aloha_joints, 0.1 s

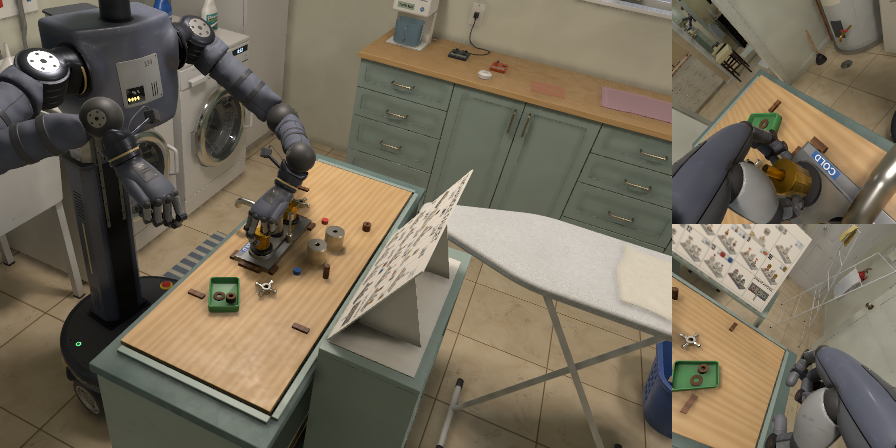R joints 63 68 -47 121 -115 83 -139, 508 -293 1124, 0 0 -100, 100 9 0, 21, tips 16 22 107, 17 71 108, 6 44 74, -10 40 66, -22 38 59. L joints 53 20 -56 82 80 -77 -49, 522 8 934, 0 1 -100, 11 99 1, 40, tips 15 -19 124, 24 -74 125, 6 -73 125, -10 -41 57, -22 -41 52. Torso joints 761. Base. Camera 1193 -858 1774, -39 72 -58, 83 55 12
[0.925, 0.351, -0.971, 1.431, 1.396, -1.348, -0.861, 0.41, 0.015, -0.019, 0.124, 0.024, -0.074, 0.125, 0.006, -0.073, 0.125, -0.010, -0.041, 0.057, -0.022, -0.041, 0.052, 1.098, 1.182, -0.815, 2.106, -1.999, 1.443, -2.421, 0.21, 0.016, 0.022, 0.107, 0.017, 0.071, 0.108, 0.006, 0.044, 0.074, -0.010, 0.040, 0.066, -0.022, 0.038, 0.059, 0.761, 0.000, 0.000, 0.000]

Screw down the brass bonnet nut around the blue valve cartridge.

[0.843, 0.420, -0.965, 1.649, 1.089, -1.207, -0.283, 0.47, 0.015, -0.017, 0.124, 0.024, -0.076, 0.125, 0.006, -0.077, 0.125, -0.010, -0.041, 0.061, -0.022, -0.041, 0.055, 1.096, 1.184, -0.815, 2.104, -1.998, 1.440, -2.423, 0.21, 0.016, 0.022, 0.107, 0.017, 0.071, 0.108, 0.006, 0.044, 0.074, -0.010, 0.040, 0.067, -0.021, 0.039, 0.059, 0.761, 0.000, 0.000, -0.001]
